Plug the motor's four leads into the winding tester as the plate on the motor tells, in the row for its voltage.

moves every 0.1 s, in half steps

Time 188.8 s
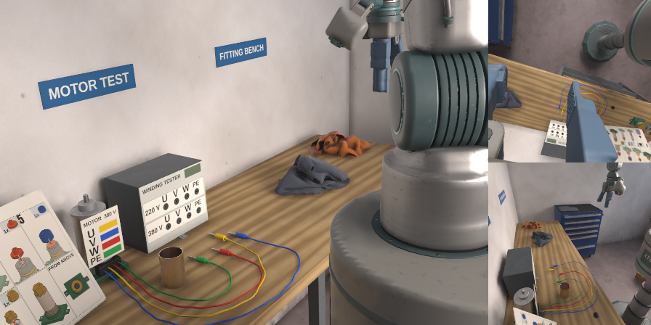C520 R574559517500600500440500420090e567443437

R501498496
R501500496
R501508498e499512502
R499520498e499526502
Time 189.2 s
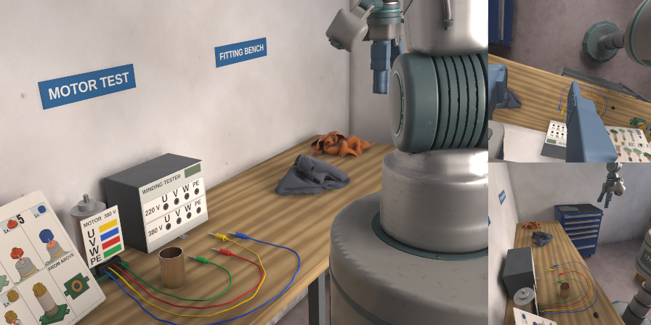C520 R574561517500600500440500420090e567444437

R499532496e500538500
R501542496e499542502
R501550496e500546506
R501550496e500546506
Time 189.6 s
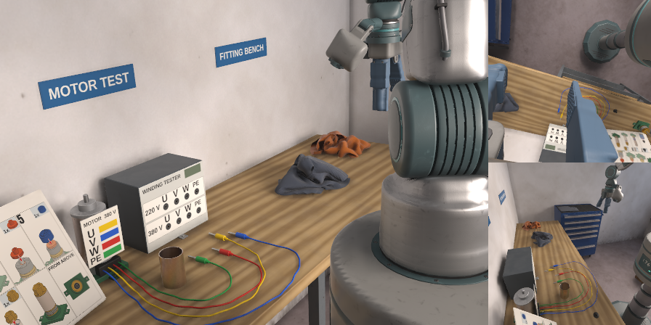C520 R574571517500600500440500420090e567452438

R499546496e501546504
R499542496e499544502
R501540496e499544502
R501540496e501544502
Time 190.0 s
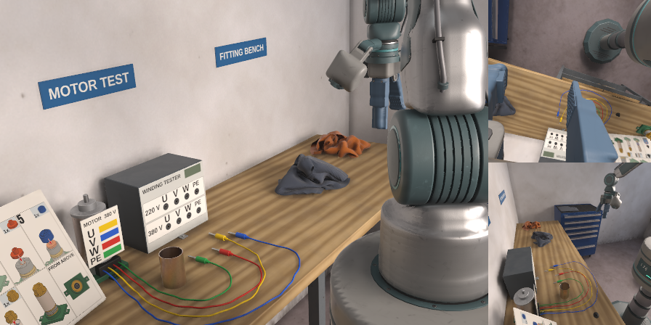C520 R574581517500600500440500420090e567462438

R501538498e499544502
R501538498e499544502
R501540496e499544502
R501540496e499544502
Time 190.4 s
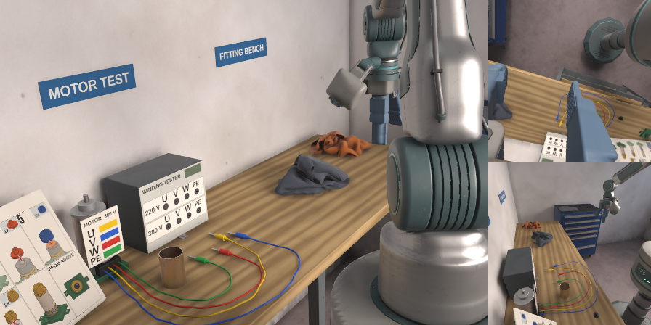C520 R574590517500600500440500420090e567471438

R501542496e499544502
R499540498e499544502
R499540498e499544502
R501540498e499544502
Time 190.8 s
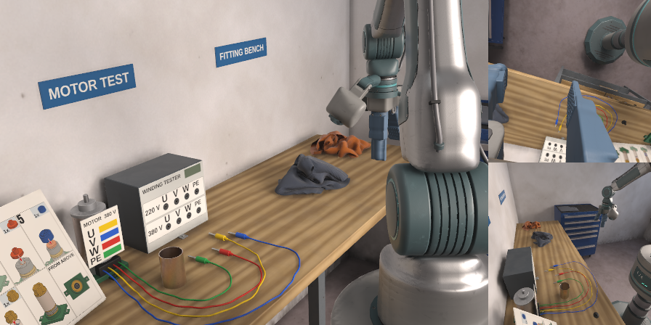C520 R573599517500600500440500420090e567480438

R501540496e500544500
R501536496e501542498
R501526496e500540494
R501516498e499528496
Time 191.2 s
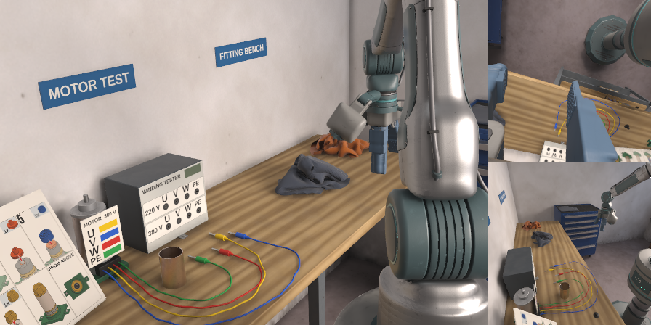C520 R574606517500600500440500420090e567489437

hold
hold
hold
hold
hold
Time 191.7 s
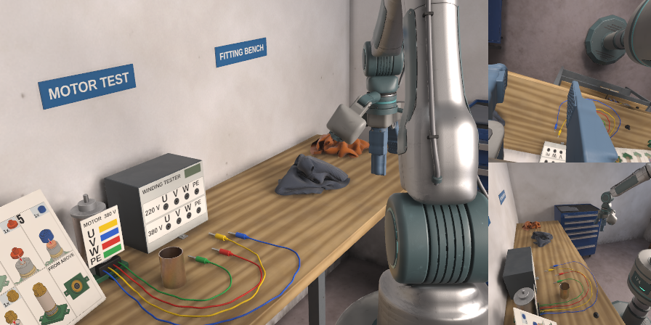C520 R574607517500600500440500420090e567491437

R485502502501500502497
R467506507501500504489
R438512520500500508500
R415516527501500513491
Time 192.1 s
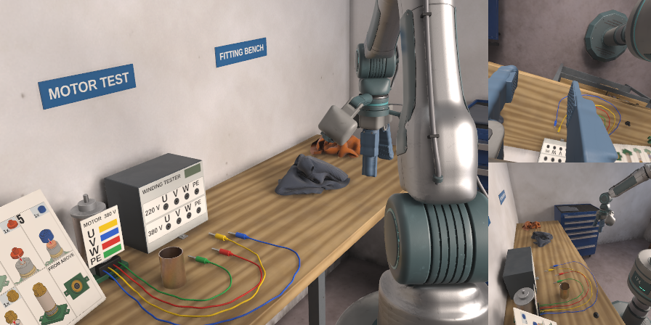C520 R569608519498600501440499420079e566492440

R401520534501500517500
R396522535501500517492
R394524536501500517500
R394524536501502517491
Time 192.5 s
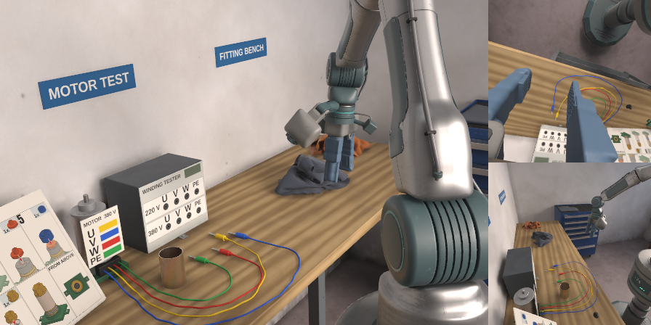C520 R548613527488599500441493420062e560496449

R394526536501502519500
R396528535501500519492
R396532535503500520500
R396534535503500520492
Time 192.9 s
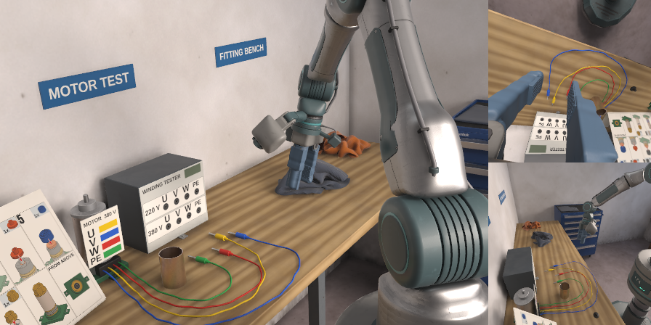C520 R522620535474597500442485420045e554502459

R398536535503500520500
R400540536501500519493
R403546534501502519500
R405552533503502520493
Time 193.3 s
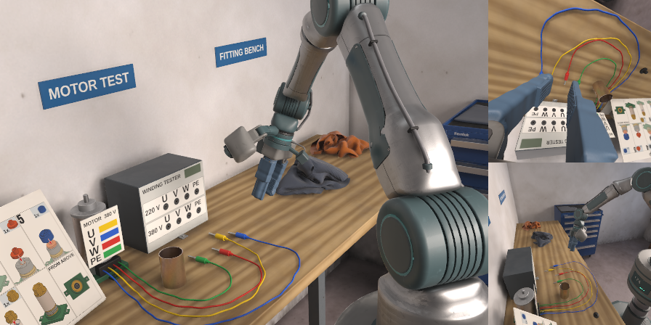C520 R504628542464593500444478420030e546512469

R411560528503502520500
R419570527502500521500
R438580522503500520500
R458584515503502518500
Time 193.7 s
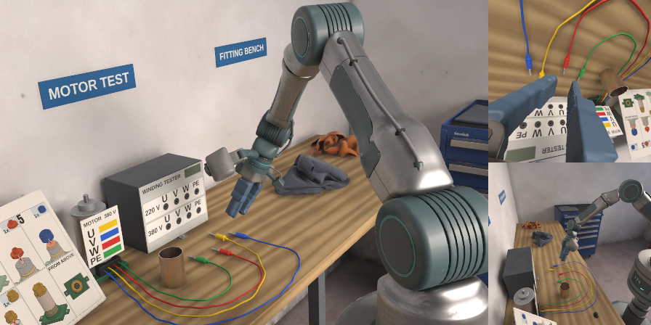C520 R484645549451587500447470420023e539526480

R479566507502502513500
R494544500502502509497
R501520498
hold
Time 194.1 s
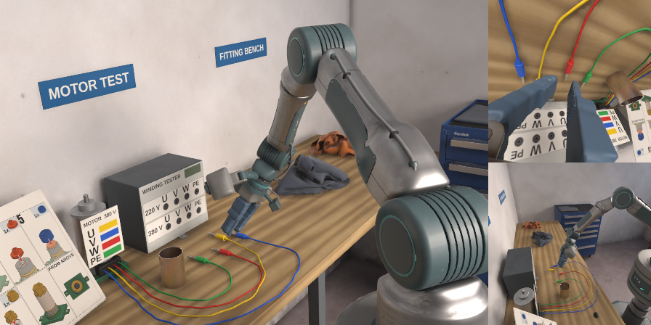C520 R481656550445583501449467421022e538533485

hold
hold
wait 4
R501494496
hold
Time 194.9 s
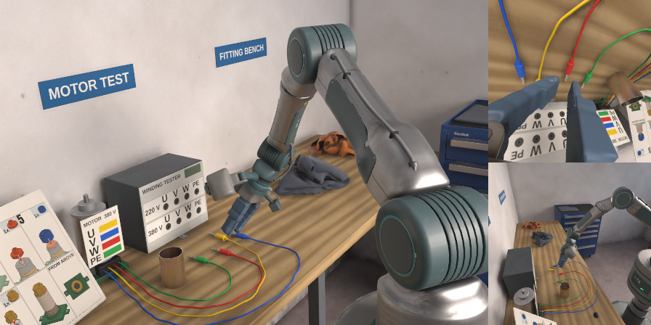C520 R481655550445584502449468421020e538533485

hold
R501498496
hold
R499500496
R496514493
R493532490
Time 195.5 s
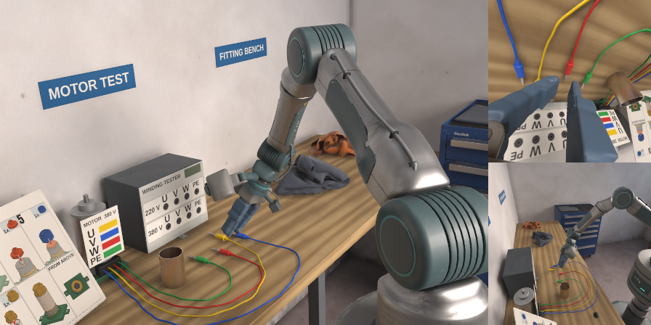C520 R481657549445584502448468421020e537534485

R489548487
R488552484500502500500
R490548485
R491536487
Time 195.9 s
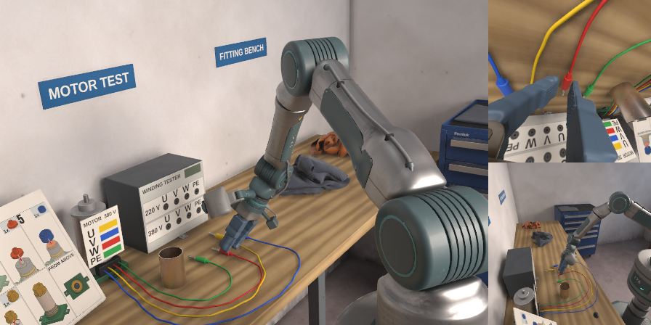C520 R479667547445584502448467421020e535540488

R496518493
hold
R500506494500500500481
hold
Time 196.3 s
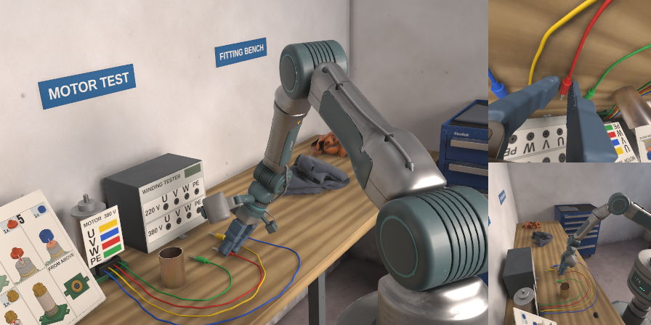C520 R478669547446584503448469421019e534541488

R500506494498500501500
hold
hold
hold
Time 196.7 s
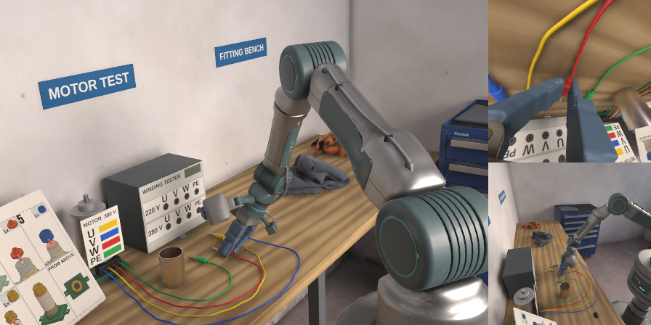C520 R478670546445584502448468421011e534541488

hold
hold
R498486499
R497468503503500497500
R491442516508500494500
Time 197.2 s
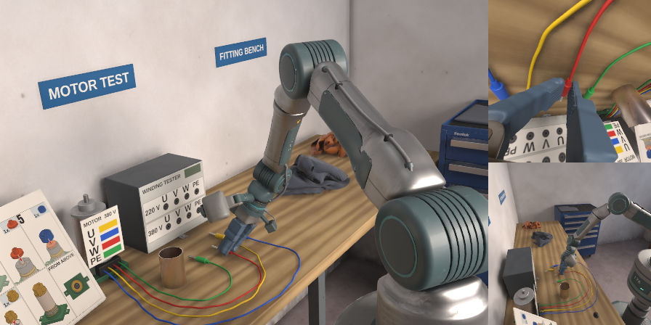C520 R478669547445584502448468421011e534540487

R486426533511500491500
R477436558514500487500
R468456576519502485500
R460480586519502485500
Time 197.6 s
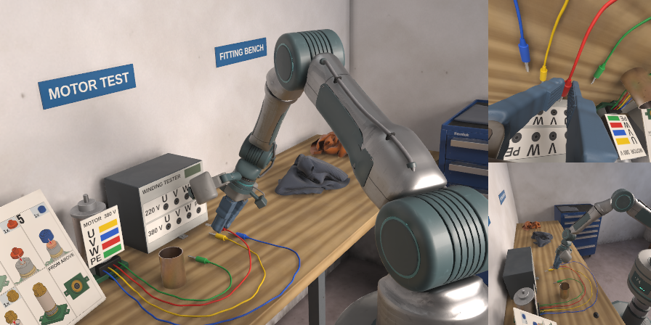C520 R474656556452587509446479419011e531536484

R459492586518502487500
R458508573515502492500
R461516557512502495500
R467520536507500498500
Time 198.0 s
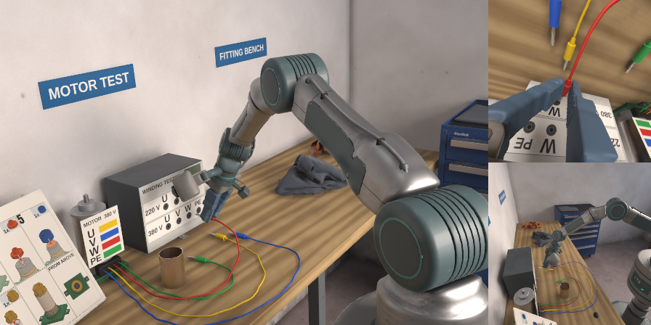C520 R464657574460590520443493418011e524548487

R475518522
R487510509
hold
hold
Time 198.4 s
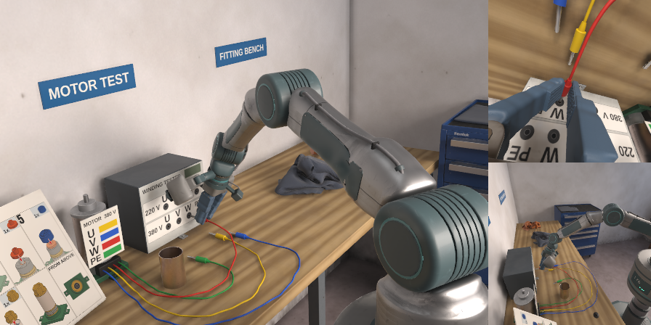C520 R460660578461589521443495418011e523554489

hold
R496498499500502500500
R491498502
R486496504
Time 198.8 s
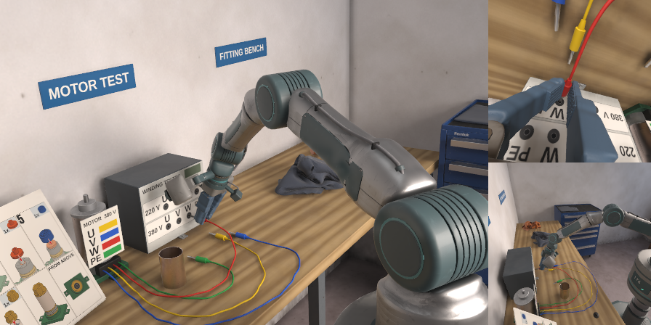C520 R459660578461589522443495418011e522555489

R485494510
R482496513
R479498515
R477496514
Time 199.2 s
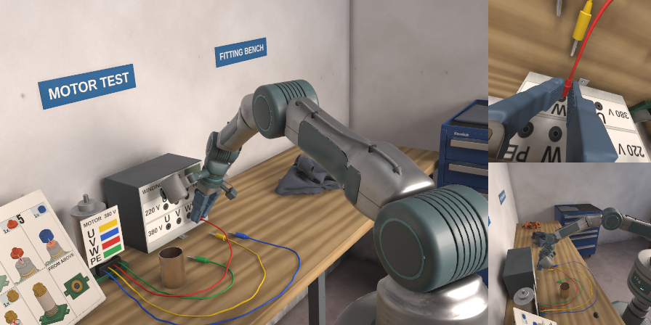C520 R456660581461590521443494418010e520560490

R477496516
R479496515
R484496512
R487496509
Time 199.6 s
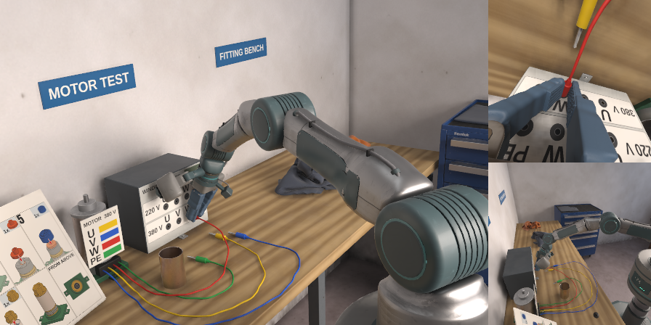C520 R453660583461590521442494418010e519566491

R487496511
hold
hold
R492496506
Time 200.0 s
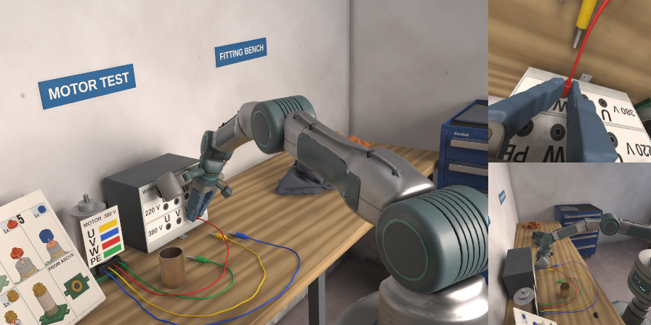C520 R453660583462590520442494419010e519568491

R498496499
R503496497
R504496495
R504496495
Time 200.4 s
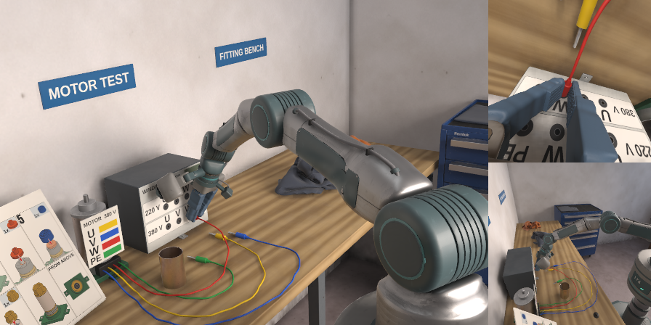C520 R453660583461590521442495418010e519564490

hold
hold
R501496496
R501496498500500500510
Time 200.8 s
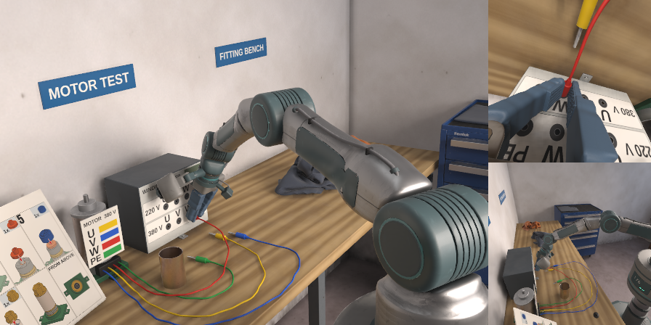C520 R453660583461589522442495418010e519563490

R501496496500500500507
R504494495
R506484493
R509470490
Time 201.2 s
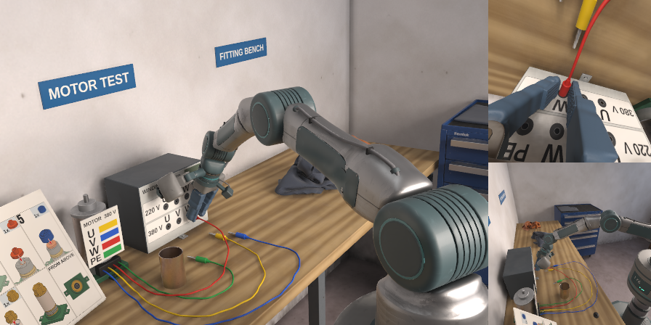C520 R454659582461589522442495418018e520562490

R528460475497500503500
R548456462494500507500
R573466463487498509500
R587482471482496513503
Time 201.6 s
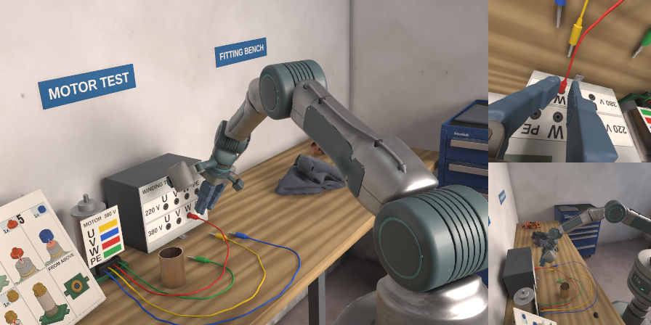C520 R463651577457589518443489419017e526548488

R595500480479496517500
R596508484480496517500
R588518484483498514500
R575524484487498509500
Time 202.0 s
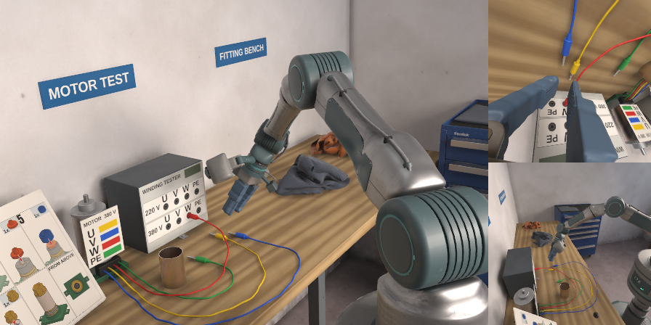C520 R483653574447584505447471420021e539547492

R551526488493498504500
R532520490
R512510493
hold
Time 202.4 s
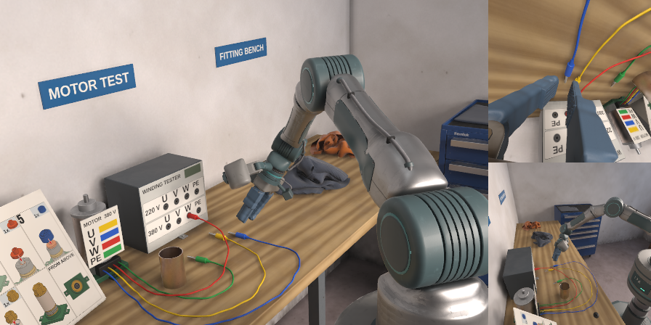C520 R491658572445583501449467421021e544549494

R501496498
hold
R501498496
R498510493
R495526488500502500500
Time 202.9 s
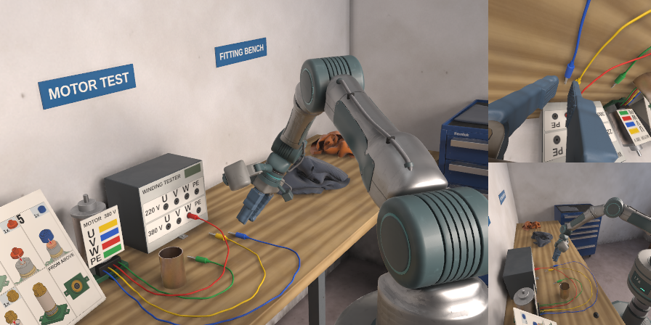C520 R491659572445584502448468421021e544549495

R492540485
R490546483
R492542483
R493528488
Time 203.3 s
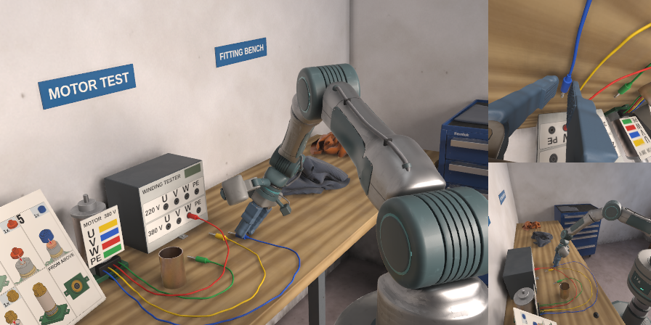C520 R489669569445584502448467421020e542553496

R498516493
R497508495500500500480
hold
hold
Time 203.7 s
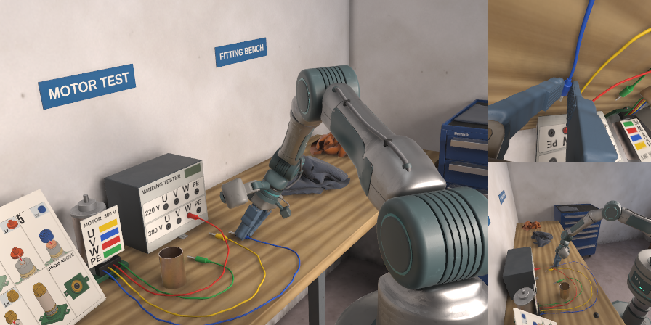C520 R489670569445584502448468421011e542554496

hold
R499502496
hold
hold
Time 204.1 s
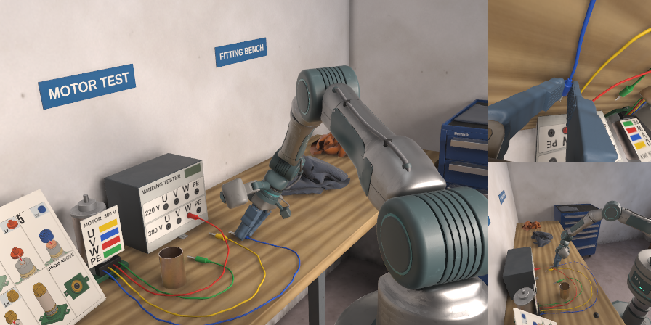C520 R488670569445584502448468421010e542554496

R499488496
R499472496501500498500
R499442498506500495500
R495422496508502494500
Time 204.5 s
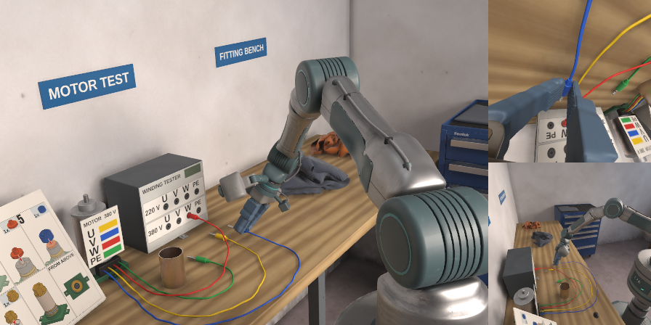C520 R488663569447584504447471421010e542550494

R471426494511502491500
R443448488513502489500
R421474484514500487500
R413490483516500488500
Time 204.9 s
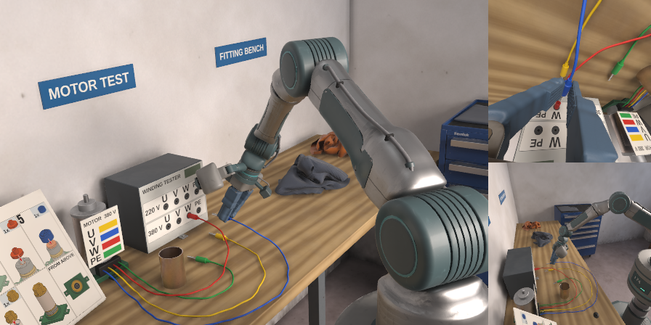C520 R475654567454588513444483419010e534539487

R412500487516502488500
R415506490513502489500
R427514502510502493500
R442520512507500496500
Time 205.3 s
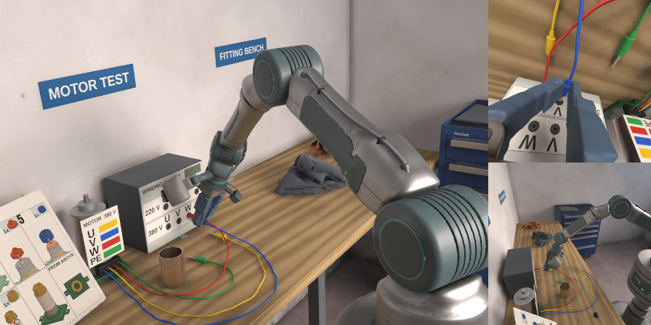C520 R458656566461589521442494419010e522542483

R462520516
R476514512502500501500
R490506505
hold
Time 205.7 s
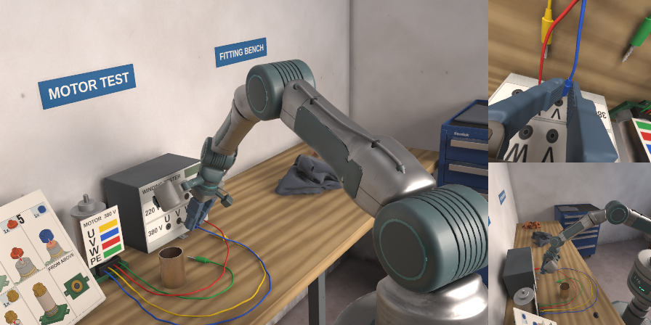C520 R454660569461589522442495419010e518549485

hold
hold
R496496501
R491496508502498501500
R487496511
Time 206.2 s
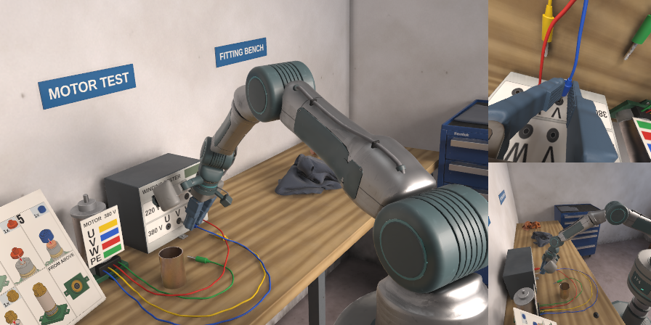C520 R453659569461589522442495419010e518550485

R484496512
R482498511
R480496513
R477496516
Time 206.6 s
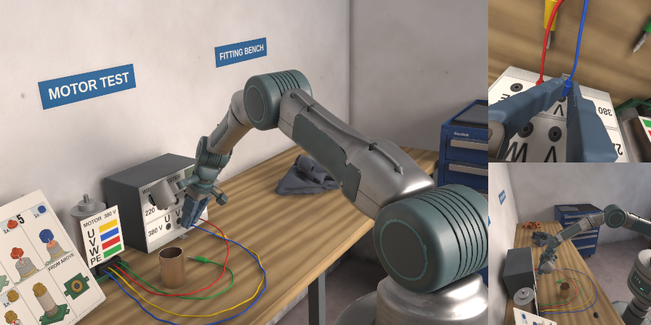C520 R450660572461589522443495418010e517554486

R474496519501500502500
R476496518
R477496516
R484496512
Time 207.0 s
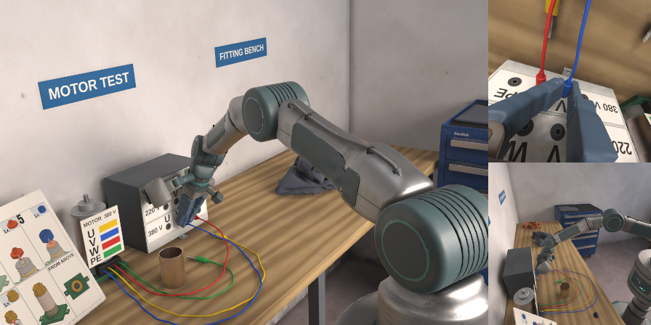C520 R447660575461589521443494418010e515560487

R485494510
hold
hold
R492496506
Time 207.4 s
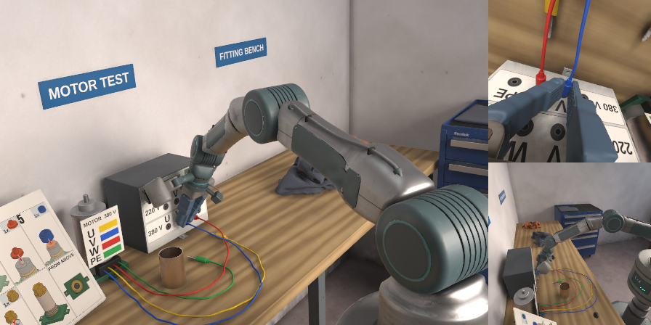C520 R447660575461590521443494418010e515561487

R498496501
R501496498
R503496497
hold
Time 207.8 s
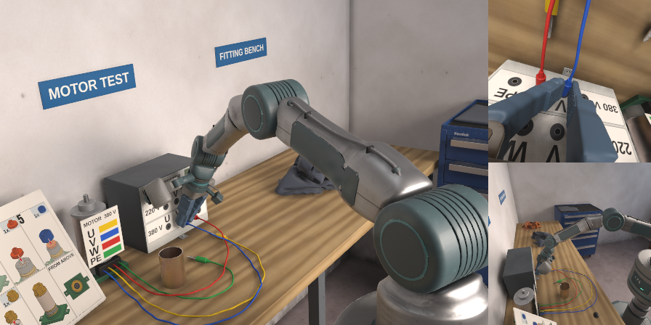C520 R447660575460589522443495418010e515558487

hold
R501496498
R498496499500500500510
R501496498500500500508
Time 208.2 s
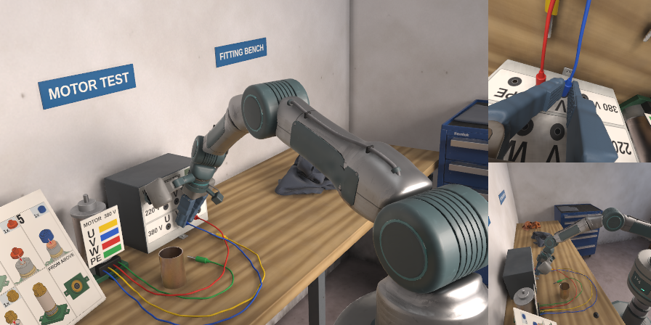C520 R447660575460589522443494418013e516558487

R503494497
R506482493
R512468489
R534454476497502503500
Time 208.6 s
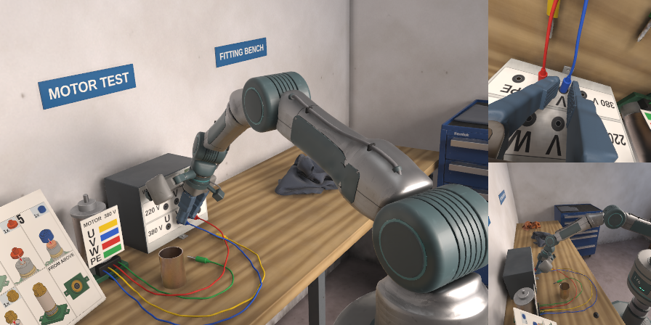C520 R448656573460589522443494418018e516554486

R558456465491502508500
R579470477481502515500
R590492497475504520500
R593516510475504520500
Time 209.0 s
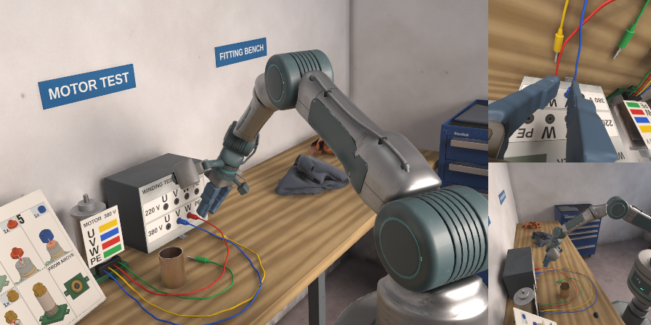C520 R463651570452587513442480421018e527545487

R581528509479502515500
R557528504487500509500
R532522499
R514512496
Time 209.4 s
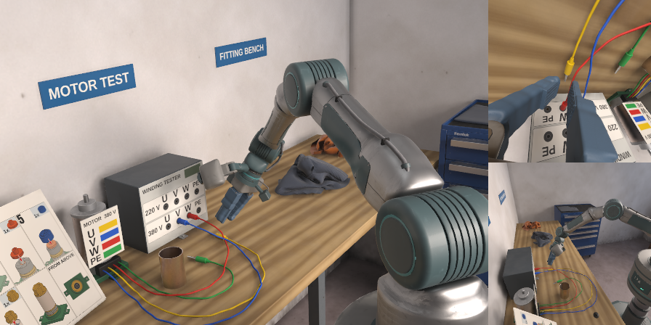C520 R476658572445584505444468424018e536550493

hold
hold
hold
R504514499500502500500
R504530501500504500500
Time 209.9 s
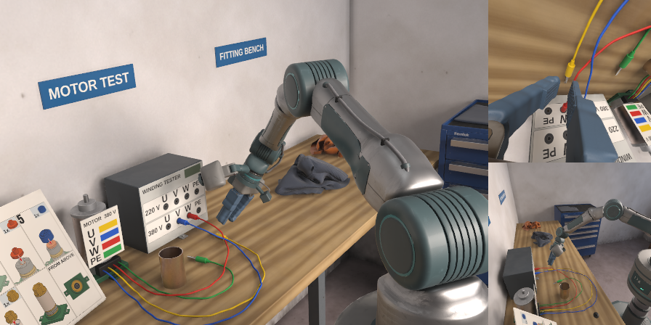C520 R476659572446584505443468424018e536551493

R498534493
R489526482
R488522478
R490520483
